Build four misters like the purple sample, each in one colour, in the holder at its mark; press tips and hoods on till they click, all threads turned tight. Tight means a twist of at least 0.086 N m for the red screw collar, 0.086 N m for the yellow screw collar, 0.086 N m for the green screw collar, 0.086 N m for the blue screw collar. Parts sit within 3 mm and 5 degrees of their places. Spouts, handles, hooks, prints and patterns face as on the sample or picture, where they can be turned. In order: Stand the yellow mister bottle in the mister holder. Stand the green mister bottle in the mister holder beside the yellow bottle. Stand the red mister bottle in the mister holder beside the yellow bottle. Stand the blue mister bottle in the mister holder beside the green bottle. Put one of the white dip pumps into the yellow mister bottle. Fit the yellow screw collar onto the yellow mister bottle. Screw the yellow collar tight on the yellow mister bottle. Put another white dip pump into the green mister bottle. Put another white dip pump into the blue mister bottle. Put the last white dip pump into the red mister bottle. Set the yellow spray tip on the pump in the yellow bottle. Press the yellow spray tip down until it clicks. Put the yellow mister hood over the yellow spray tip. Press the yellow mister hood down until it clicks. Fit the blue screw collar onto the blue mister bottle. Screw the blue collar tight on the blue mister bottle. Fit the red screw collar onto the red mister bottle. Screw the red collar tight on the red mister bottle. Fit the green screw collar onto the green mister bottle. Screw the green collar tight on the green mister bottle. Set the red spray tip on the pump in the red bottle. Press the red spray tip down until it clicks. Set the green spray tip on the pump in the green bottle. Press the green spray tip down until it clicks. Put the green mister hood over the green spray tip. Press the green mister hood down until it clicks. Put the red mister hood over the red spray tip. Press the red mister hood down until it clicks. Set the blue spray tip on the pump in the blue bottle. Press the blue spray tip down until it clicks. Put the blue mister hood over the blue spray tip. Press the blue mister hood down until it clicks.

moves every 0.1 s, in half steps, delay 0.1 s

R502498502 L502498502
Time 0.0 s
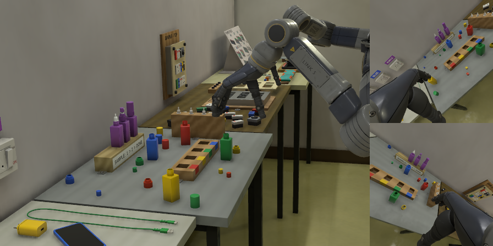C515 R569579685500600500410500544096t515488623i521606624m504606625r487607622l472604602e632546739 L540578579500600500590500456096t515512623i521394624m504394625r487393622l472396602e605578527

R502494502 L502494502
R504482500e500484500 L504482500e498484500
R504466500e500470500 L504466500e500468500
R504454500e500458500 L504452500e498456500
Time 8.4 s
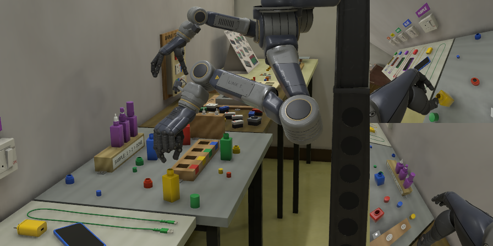C515 R491578741500600500402500481096t515488623i521606624m504606625r487607622l472604602e587547775 L493607582499600500584500554012t515473624i515434625m506457574r490460566l479461560e572575545

Lt500502500
Li500499500
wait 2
R503496497 L504498499
hold
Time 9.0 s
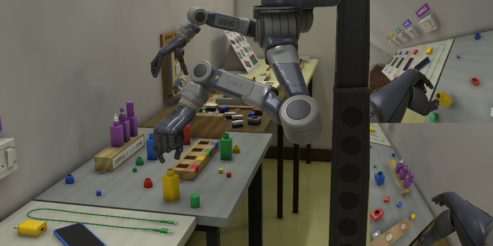C515 R491578741500600500402500481096t515488623i521606624m504606625r487607622l472604602e587547775 L493607582500600500584500554017t515476624i515431625m506457575r490460566l478461560e572575545

hold
L502502499e494494496
L501514497499500498500e493482485
L501526497e495476483
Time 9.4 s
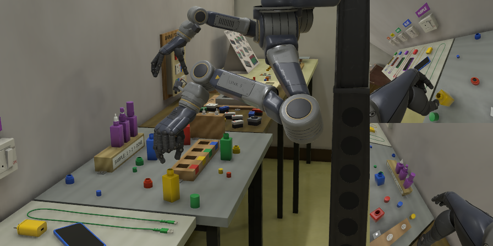C515 R491578741500600500402500481096t515488623i521606624m504606625r487607622l472604602e587546775 L493608582500600500584500554017t515476624i515431625m506457575r490460566l478461560e573575544

L501532497e498480486
L502530499e498484488
L502522499e494486489
L502516499e493488492
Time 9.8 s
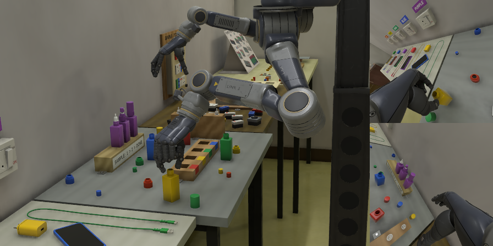C515 R491578741500600500402500481096t515488623i521606624m504606625r487607622l472604602e587546775 L493615582500600500584500554017t515476624i515431625m506457575r490460566l478461560e572570541

hold
hold
hold
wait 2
L500502500t500491500i500508500e492492494
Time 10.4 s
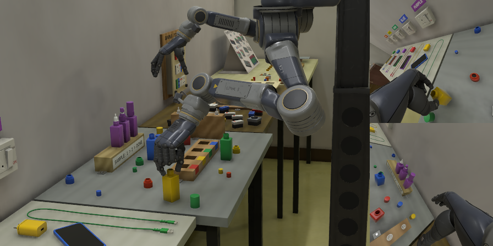C515 R491578741500600500402500481096t515488623i521606624m504606625r487607622l472604602e587546775 L493616582500600500584500554017t515476624i515431625m506457575r490460566l478461560e571569540

Lt500497500i500503500m500500499l500500499e487488492
L500502500t501493498i501507498m500500498r500500499
Lt500496500i500506500m500499500r501500500
Lt500497500i500503500m500500501r500500501l501500500
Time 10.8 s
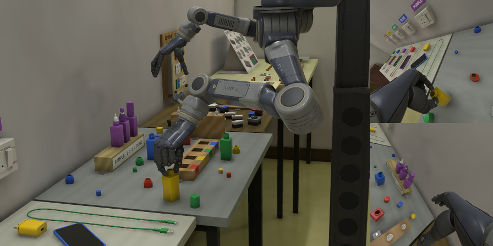C515 R491578741500600500402500481096t515488623i521606624m504606625r487607622l472604602e587546775 L492617582501600500584500554007t515469624i516438625m506456573r490460566l478461559e570567539

L503494501500502500500t500501500i500499500m500500501r499500500
L503478503t501495498i501504498m500500498r499500498l500500499e484478488
L503456510500506500500t501489496i501510496m500500497r500500497l500500497e467452475
L508442531501520497500i501510496m500500497r500500497l501500497e456440474
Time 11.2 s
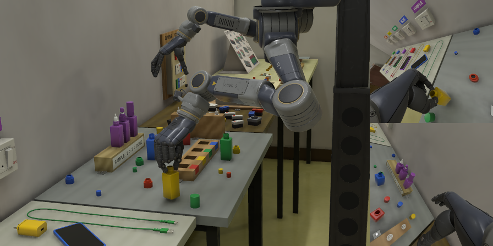C515 R491577741500600500402500481096t515488623i521606624m504606625r487607622l472604602e587546775 L493613583501600500585499553006t515468624i516439625m506456573r490460565l478461559e569565538

L513440559503534497500t501488497i502511497m500500497r500500497l501499497e455454483
L517448581503544497500i502511497m500500497r500500497e452472494
L519458593504552494500m500500497r500500497l500499498
L519470599504554494500m500500497r500500497l500500498
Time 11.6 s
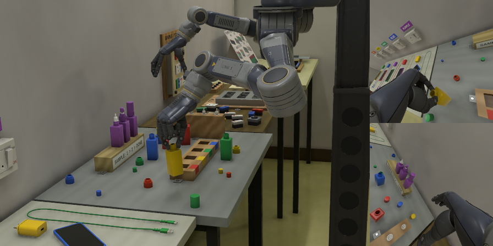C515 R491577741500600500402500481096t515488623i521606624m504606625r487607622l472604602e587546775 L495601597503600501596496527004t515467624i516439625m506456569r490460561l479460555e559555534

L520478601507554496500
L520486603509554495500m500500497r500499497l500499498
L520492603509554495500
L520500603510552497500m500500497l500499498
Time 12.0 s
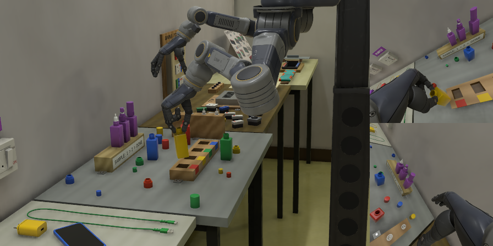C515 R491578741500600500402500481096t515488623i521606624m504606625r487607622l472604602e587546775 L499597619509600503599492486004t515467624i516439625m506456566r490460558l478459552e545555537

L520506601510550497500
L519518593508546498500m500499498r500499499
L517530579508538498500
L511536549506522500500
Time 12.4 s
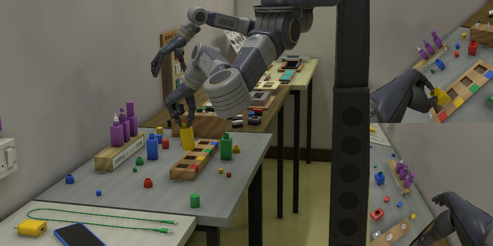C515 R491578741500600500402500481096t515488623i521606624m504606625r487607622l472604602e587546775 L504600641513599505587491451005t515467624i516439625m507455563r490459557l478459551e530558546

L505536522503508501500r500498499
L504522505
hold
L501500497
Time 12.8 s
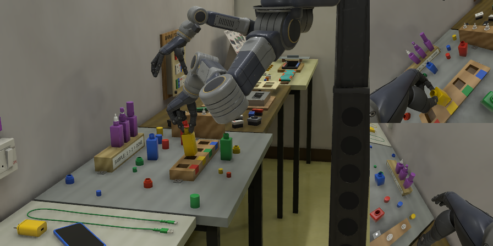C515 R491577741500600500402500481096t515488623i521606624m504606625r487607622l472604602e587546775 L505606646513599506583492445005t515467624i516439625m507455563r490457556l478459551e528562550

hold
hold
hold
L501506496504496499500
L498514492508494499500
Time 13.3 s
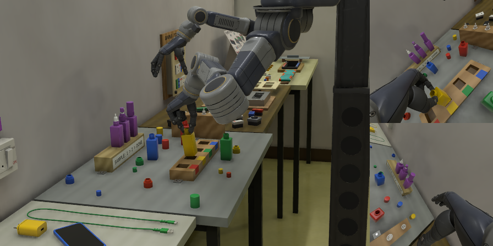C515 R491578741500600500402500481096t515488623i521606624m504606625r487607622l472604602e587546775 L504607646513599506583492445005t515467624i516439625m507455563r490457556l478459551e528562550

L495512491506494500500
L496506495501498502500
L503506501496500508500
L512510505494500513500
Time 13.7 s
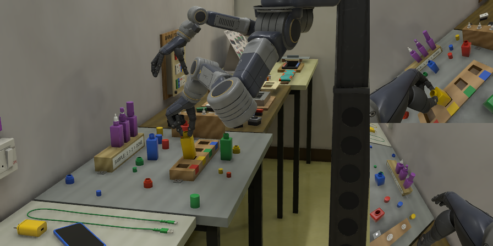C515 R491577741500600500402500481096t515488623i521606624m504606625r487607622l472604602e587546775 L503609645512599509585495447005t515467624i516439625m507455563r490457556l478459551e533564548

L517518507492500515500
L517524507492500515500e495520516
L513522506495500510500
L508516504497500505500
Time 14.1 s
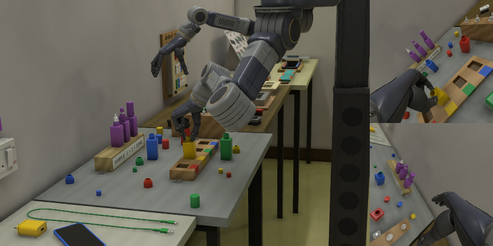C515 R491578741500600500402500481096t515488623i521606624m504606625r487607622l472604602e587546775 L506613646502600504585501448005t515467624i516439625m507455563r490457556l478459551e532568551

L504508501
hold
hold
Lt501492498i501509497
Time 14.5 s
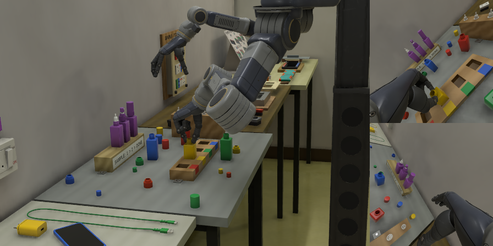C515 R491578741500600500402500481096t515488623i521606624m504606625r487607622l472604602e587546775 L506615646501600503585501448005t515467624i516439625m507455563r490457556l478459551e532569552

L501496497t500497499i500503499
Lt500501500i500499500
L502496499t500502500i500498500
L502482499t500503500i500497500
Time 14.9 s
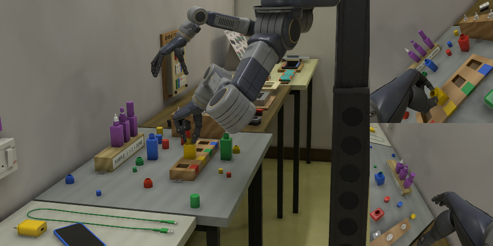C515 R491578741500600500402500481096t515488623i521606624m504606625r487607622l472604602e587546775 L506615646500600503585501448008t515469624i516437625m507455563r490457556l478459551e532569551

L504464501t500504500i500496500
L519456507t500505500i500495500m500502503r500502504l500500503
L535458516498498501500m500500506l500501503
L556464530498496501500t500503500i499498500m500500506r500502507l501502506
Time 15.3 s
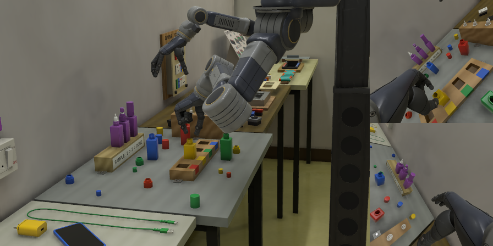C515 R491578741500600500402500481096t515488623i521606624m504606625r487607622l472604602e587546775 L509607647500600503585501448014t515473624i516433625m507456565r490458558l478459553e530569553

L574472539498494501500m500500506r500500504l500501503
L583482543498494501500i499499500m500501505r500500504l500500503e465552608
L584494545496494499500l500500502e473550618
L578506540r500500502e491546610
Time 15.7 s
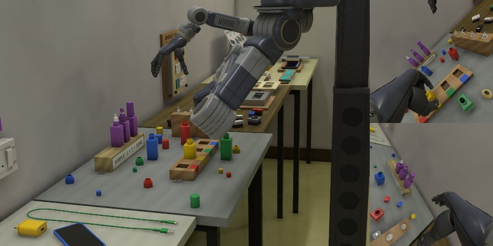C515 R491578741500600500402500481096t515488623i521606624m504606625r487607622l472604602e587546775 L527602657500600501588500452017t515475624i515431625m507457573r490459564l478460558e521581577

L567516531498496501500m500500502r500500502
L542524518l501500501
L520526508r500501501
L506516500
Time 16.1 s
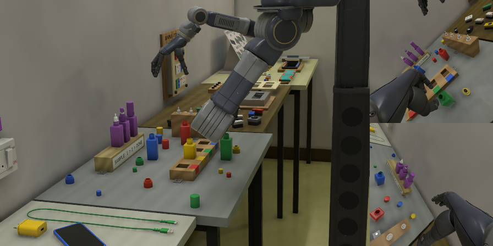C515 R491578741500600500402500481096t515488623i521606624m504606625r487607622l472604602e587546775 L536606662500600500589500454017t515475624i515430625m507457574r490459566l479460559e523586588

L503506497
hold
Ll500501501
hold
hold
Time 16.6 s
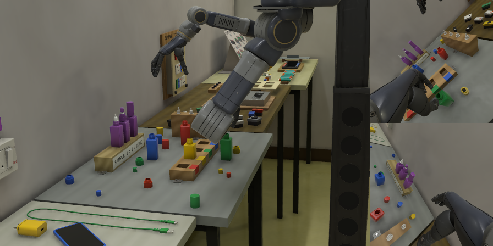C515 R491578741500600500402500481096t515488623i521606624m504606625r487607622l472604602e587546775 L537607662500600500589500453017t515475624i515430625m507457574r490460566l479461560e523586588

L499512498
L499528496499500498500
L499532496
L501530497
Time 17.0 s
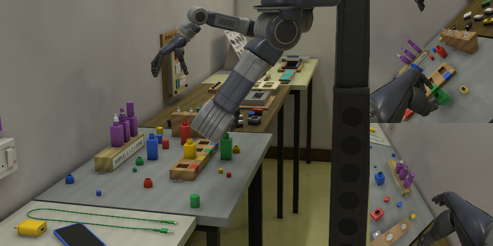C515 R491578741500600500402500481096t515488623i521606624m504606625r487607622l472604602e587546775 L536611662501600500588499453017t515475624i515430625m507457574r490460566l479461560e523585586

L501522497
L502514499
L502508499
hold
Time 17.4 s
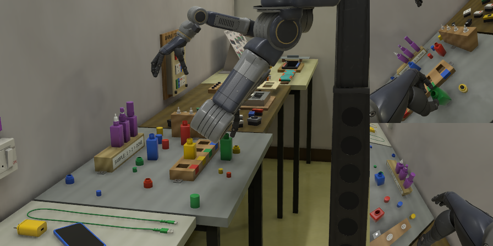C515 R491578741500600500402500481096t515488623i521606624m504606625r487607622l472604602e587546775 L536616662501600500589499453017t515475624i515430625m507457574r490460566l479461560e522584584

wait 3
L501500497t500493500i500507500
L501502497t500489501i501511501
Li501511500
Lt501497499i501504499m500500499l500500499
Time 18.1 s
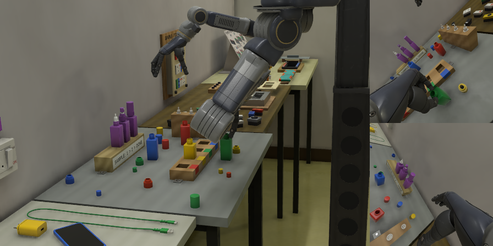C515 R491578741500600500402500481096t515488623i521606624m504606625r487607622l472604602e587546775 L536616662501600500588499453006t515468625i515438626m507457575r490460566l479461560e522584583

Lt501492497i501508497m500500497r500500498l500499498
L502496499t501486495i502513495r500500497l501500497
L499476498m500500497r500500497l501499497
L496454499t501486496i502514496m500500497r500500497
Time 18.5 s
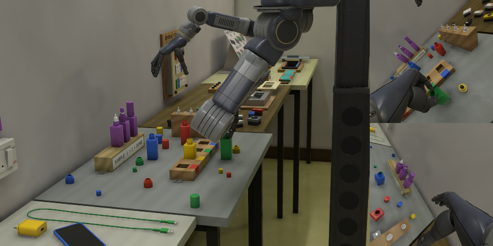C515 R491578741500600500402500481096t515488623i521606624m504606625r487607622l472604602e587546775 L536616662501600500589499453004t515467624i515439625m507456572r490460564l479461557e522584583

L481438500503498495500i502513496m500500497r500500497l500500498e499504511
L460432500505496490500m500500497r500500497l500500498
L434446502505496490500m500500497r500500497l500500498
L413468505505498490500
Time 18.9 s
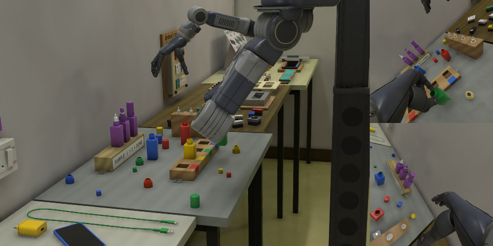C515 R491578741500600500402500481096t515488623i521606624m504606625r487607622l472604602e587546775 L530602663506600502589496455004t515467624i515439625m507456568r491460560l479460555e523585585

L409494504507498489500m500500497r500499497l500499498
L419514503508498491500e509490462
L448528502504498494500m500500497l500499498e510496472
L479530500m500499498r499499499
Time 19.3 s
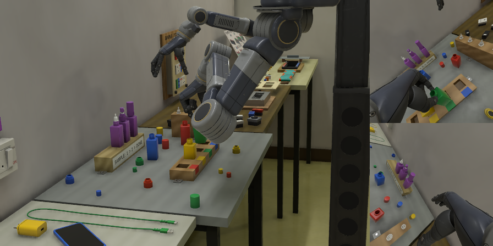C515 R491578741500600500402500481096t515488623i521606624m504606625r487607622l472604602e587546775 L512602664513599506589491456004t515467624i515439625m507456565r491459557l479459552e523583579

L496520499
hold
Lr500498499l500499499
hold
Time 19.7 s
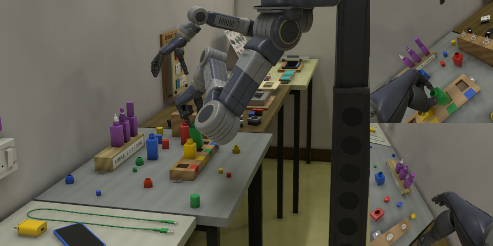C515 R491578741500600500402500481096t515488623i521606624m504606625r487607622l472604602e587546775 L510606664514599507589490456005t515467624i515439625m507455563r490458556l478459551e525584576

hold
L504508499503504501500
L503516497505506503500
L498512494505504503500
L496506495
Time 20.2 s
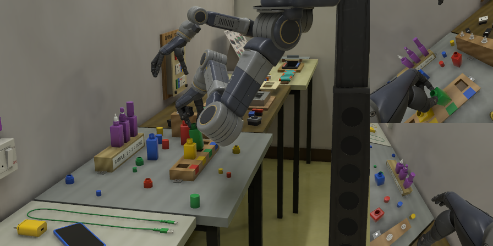C515 R491578741500600500402500481096t515488623i521606624m504606625r487607622l472604602e587546775 L510608664513599508588492454005t515467624i515439625m507455563r490457556l478458551e527584574

L504508499496500508500
L512512505494500513500
L518518509492500515500
L517524507492500515500
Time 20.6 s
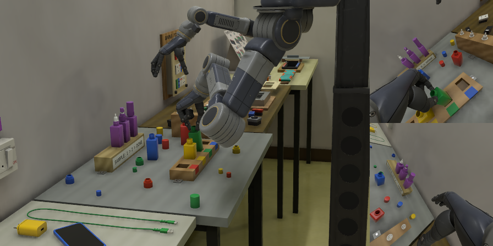C515 R491578741500600500402500481096t515488623i521606624m504606625r487607622l472604602e587546775 L510610664508599507588496453005t515467624i515439625m507455563r490457556l478458551e528585574

L514522504495500510500
L506516500497500505500
hold
L501502497
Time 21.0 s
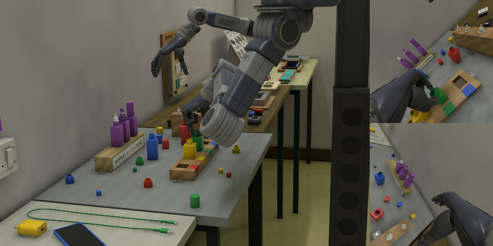C515 R491578741500600500402500481096t515488623i521606624m504606625r487607622l472604602e587546775 L513615666500600502588501453005t515467624i515439625m507455563r490457556l478458551e528586576

hold
hold
L502498499t501490497i502510497
L502496499t500497499i500504499
Lt500501500i500499500
